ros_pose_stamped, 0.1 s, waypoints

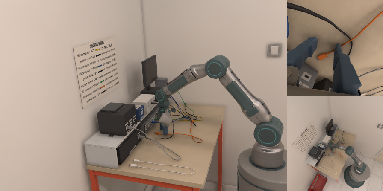R 617 -39 839, -1 0 -100, -66 76 1, 50. Base. Camera -30 1352 1594, 46 -83 -31, -88 -46 -8
pose: {position: {x: 0.6173, y: -0.0389, z: 0.8387}, orientation: {x: 0.350, y: -0.937, z: -0.002, w: 0.003}}
gripper: {position: 0.0504}
base: {forward: 0.0000, left: 0.0000, turn_left: 0.000}

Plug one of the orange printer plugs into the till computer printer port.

pose: {position: {x: 0.6174, y: -0.0384, z: 0.8344}, orientation: {x: 0.350, y: -0.937, z: -0.002, w: 0.003}}
